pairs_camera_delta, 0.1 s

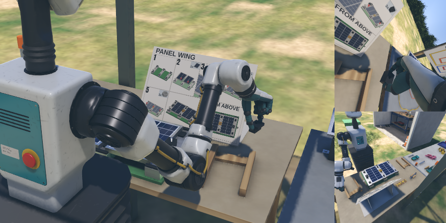R 281 36 1324, 16 94 31, 65 -34 68, 22, tips 15 21 125, 14 71 125, 6 45 62, -10 43 56, -22 42 51. Base. Camera 811, 2 -88 -47

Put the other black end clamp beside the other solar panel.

position x=+0 y=+0 z=-1 rotation rx=+0.0 ry=+0.0 rz=-0.1 grip=-15 thumb thumb_x=+1 thumb_y=+15 thumb_z=-3 index index_x=+3 index_y=-15 index_z=-3 middle middle_x=+0 middle_y=-1 middle_z=+1 ring ring_x=+0 ring_y=-1 ring_z=+0 little little_x=+1 little_y=+0 little_z=+0 | base forward=-2 left=+12 turn_left=+0.4
